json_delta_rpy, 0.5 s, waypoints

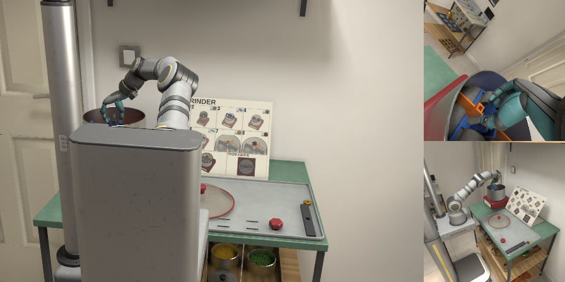R 563 270 1028, 10 1 -100, 8 100 2, 31, tips 13 18 105, 20 61 105, 5 61 105. Base. Camera -782 -162 1506, 93 6 -37, 8 -100 4

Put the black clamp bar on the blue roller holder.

{"arm": {"position": {"x": -8.2, "y": -97.2, "z": 33.2}, "rotation": {"roll": -0.1, "pitch": 1.3, "yaw": -35.5}, "grip": 0.39, "thumb": {"thumb_x": 0.1, "thumb_y": -0.3, "thumb_z": 0.0}, "index": {"index_x": 0.0, "index_y": 0.1, "index_z": 0.0}, "middle": {"middle_x": 0.0, "middle_y": 0.1, "middle_z": 0.0}}, "base": {"forward": 0.0, "left": -0.2, "turn_left": 0.0}}
